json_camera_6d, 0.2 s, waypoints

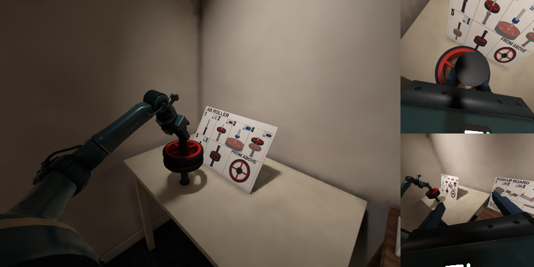R 387 88 -17, 7 -21 97, 100 0 -7, 110. L -70 7 709, 32 51 80, 85 23 -48, 32. Base. Head 33 25. Camera 546, 0 -91 -42
{"right": {"position": [0.387, 0.088, -0.017], "rotation": [-0.010, -0.977, -0.214, 0.998, 0.004, -0.068], "gripper": 0.110}, "left": {"position": [-0.070, 0.007, 0.709], "rotation": [0.428, -0.828, 0.361, 0.845, 0.226, -0.484], "gripper": 0.032}, "base": [0.000, 0.000, 0.000], "head": [0.576, 0.437]}

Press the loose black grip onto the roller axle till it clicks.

{"right": {"position": [0.387, 0.088, -0.018], "rotation": [-0.010, -0.977, -0.215, 0.998, 0.005, -0.068], "gripper": 0.110}, "left": {"position": [-0.070, 0.001, 0.706], "rotation": [0.426, -0.830, 0.359, 0.845, 0.223, -0.486], "gripper": 0.000}, "base": [0.000, 0.000, 0.000], "head": [0.575, 0.437]}
